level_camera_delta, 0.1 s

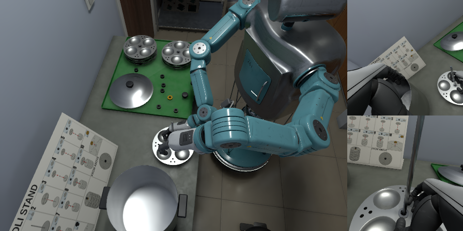R -24 964 426, -22 84 -50, -92 0 40, 19, tips 17 23 107, 17 70 108, 6 43 71. L 21 621 260, 12 99 8, 99 -11 -11, 96, tips 15 12 123, 21 -106 124, 4 -106 125. Base. Camera 989, -2 86 52, 100 2 0

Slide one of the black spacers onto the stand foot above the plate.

R500500500500500500501t500500500i500500499m500501503 B500500500
